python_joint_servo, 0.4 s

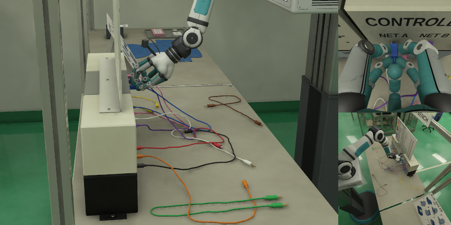R joints -27 66 93 -139 32 -54, 712 238 176, 76 0 -65, -53 -59 -61, 21, tips 0 -25 147, 24 -8 146, 5 9 145, 13 -17 93, -10 -2 145. Torso joints 970. Base. Camera 816 1959 716, -12 -93 -35, -99 12 0
arm.servo_j([-0.475, 1.153, 1.628, -2.430, 0.564, -0.937])
arm.gripper.move(0.021)
arm.move_thumb(0.000, -0.025, 0.147)
arm.move_index(0.024, -0.008, 0.146)
arm.move_middle(0.005, 0.009, 0.145)
arm.move_ring(0.013, -0.017, 0.093)
arm.move_little(-0.010, -0.002, 0.145)
torso.move(0.970)
base.move(0.000, 0.000, 0.000)

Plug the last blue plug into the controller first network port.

arm.servo_j([-0.468, 1.158, 1.604, -2.423, 0.555, -0.953])
arm.gripper.move(0.006)
arm.move_middle(-0.001, -0.003, 0.137)
arm.move_ring(0.013, -0.017, 0.094)
arm.move_little(0.002, 0.000, 0.137)
